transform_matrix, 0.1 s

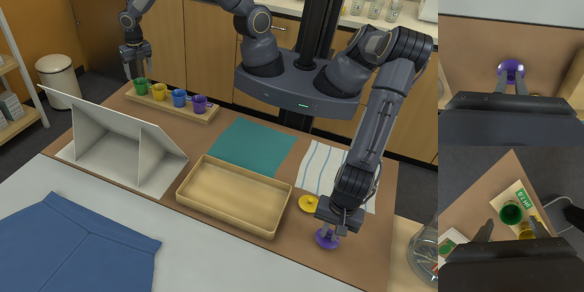R 256 -587 116, 0 1 -100, -87 49 0, 78. L 584 261 30, 0 0 -100, 1 -100 0, 17. Base. Camera 1170 180 822, -66 -30 -69, -43 90 3
right matrix: -0.490 -0.872 0.001 0.256 -0.872 0.490 0.007 -0.587 -0.006 0.002 -1.000 0.116; gripper: 0.078
left matrix: 1.000 0.008 0.001 0.584 0.008 -1.000 0.002 0.261 0.001 -0.002 -1.000 0.030; gripper: 0.017
base: 0.000 0.000 0.000

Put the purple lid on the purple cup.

right matrix: -0.490 -0.872 0.001 0.256 -0.872 0.490 0.006 -0.587 -0.006 0.002 -1.000 0.116
left matrix: 1.000 0.008 0.003 0.580 0.008 -1.000 0.002 0.254 0.003 -0.002 -1.000 0.053; gripper: 0.000
